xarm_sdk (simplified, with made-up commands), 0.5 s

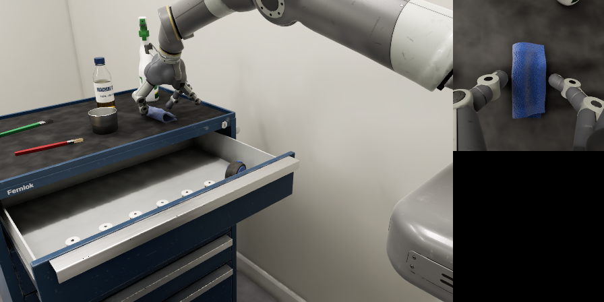R 936 20 177, 49 -2 -87, -3 -100 1, 62, tips 0 -44 176, 30 125 157, 0 42 178, -30 123 159. Camera -10 566 515, 69 -59 -41, -65 -76 -1
arm.set_servo_cartesian([935.9, 20.4, 177.2, 179.6, -29.2, -1.5])
arm.set_gripper_position(345)
arm.move_thumb(0.0, -43.6, 175.7)
arm.move_index(30.3, 124.6, 156.8)
arm.move_middle(0.0, 41.6, 178.3)
arm.move_ring(-30.3, 123.0, 158.6)

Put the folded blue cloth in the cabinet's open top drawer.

arm.set_servo_cartesian([936.2, 20.2, 162.5, 180.1, -29.2, -0.5])
arm.set_gripper_position(349)
arm.move_thumb(0.0, -44.0, 175.6)
arm.move_index(30.3, 124.3, 157.2)
arm.move_middle(0.0, 41.2, 178.1)
arm.move_ring(-30.3, 124.8, 157.4)
